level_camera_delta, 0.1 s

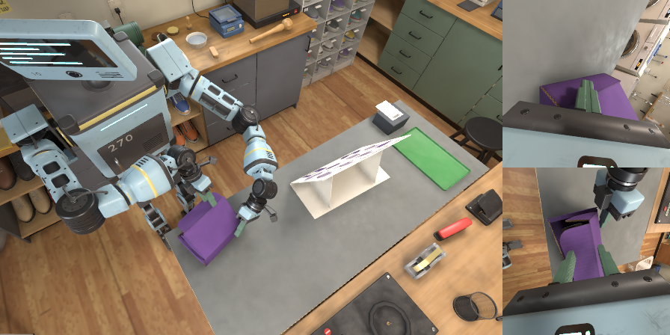R -148 928 448, 33 90 -29, 68 -44 -58, 42. L -45 1055 372, -48 68 -56, -44 -74 -51, 0. Base. Camera 1114, 0 84 54, 100 -1 0

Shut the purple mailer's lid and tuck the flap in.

R503511498500500500500 L493501503500500501500 B500500500
